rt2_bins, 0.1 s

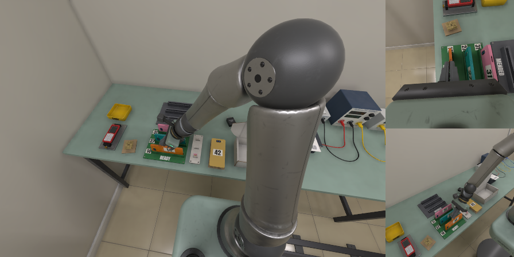R 327 346 125, 0 61 -79, 100 -1 -1, 2. Camera 5 161 709, 58 8 -81, 15 -99 0

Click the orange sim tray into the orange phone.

0 128 130 126 128 127 128 255
